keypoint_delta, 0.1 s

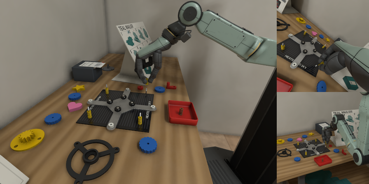R 41 231 539, 0 100 0, -99 0 16, 1, tips 19 45 148, 31 65 150, 8 65 149, -13 52 67. Camera 317, 1 48 88, 100 -2 0

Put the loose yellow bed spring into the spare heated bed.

R500501499495500500504500498t501508497i499495498m500496498r500500500
